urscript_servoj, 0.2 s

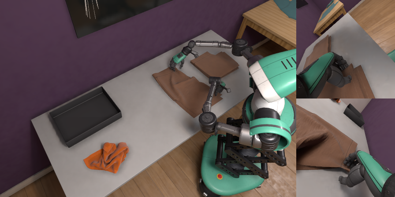R joints 80 67 -78 69 114 -54 -50, 591 -416 22, 1 1 -100, 76 65 1, 43, tips 15 18 125, 21 75 125, 4 76 125, -12 76 122, -27 79 109. L joints 83 -8 -92 88 88 -59 -28, 263 -253 18, 3 4 -100, 51 86 5, 28, tips 15 -25 124, 21 -68 125, 4 -67 125, -12 -68 122, -27 -70 109. Torso joints 199. Base. Camera 483 834 1279, 16 -58 -80, -96 -26 0
servoj([1.3941, 1.1697, -1.3568, 1.2113, 1.9830, -0.9344, -0.8790]) # right
rq_move(142) # right
set_thumb([0.015, 0.018, 0.125]) # right
set_index([0.021, 0.075, 0.125]) # right
set_middle([0.004, 0.076, 0.125]) # right
set_ring([-0.012, 0.076, 0.122]) # right
set_little([-0.027, 0.079, 0.109]) # right
servoj([1.4482, -0.1418, -1.6051, 1.5392, 1.5380, -1.0283, -0.4969]) # left
rq_move(180) # left
set_thumb([0.015, -0.025, 0.124]) # left
set_index([0.021, -0.068, 0.125]) # left
set_middle([0.004, -0.067, 0.125]) # left
set_ring([-0.012, -0.068, 0.122]) # left
set_little([-0.027, -0.070, 0.109]) # left
set_torso([0.199])
set_base([0.000, 0.000, 0.0000])

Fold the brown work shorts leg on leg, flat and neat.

servoj([1.3973, 1.1607, -1.3563, 1.2057, 1.9777, -0.9359, -0.8735]) # right
rq_move(164) # right
set_thumb([0.015, 0.023, 0.125]) # right
set_index([0.021, 0.071, 0.125]) # right
set_middle([0.004, 0.071, 0.125]) # right
set_ring([-0.012, 0.070, 0.122]) # right
set_little([-0.027, 0.075, 0.109]) # right
servoj([1.4474, -0.1311, -1.6040, 1.5466, 1.5392, -1.0294, -0.5007]) # left
rq_move(201) # left
set_thumb([0.015, -0.029, 0.124]) # left
set_index([0.021, -0.063, 0.125]) # left
set_middle([0.004, -0.063, 0.125]) # left
set_ring([-0.012, -0.062, 0.122]) # left
set_little([-0.027, -0.065, 0.109]) # left
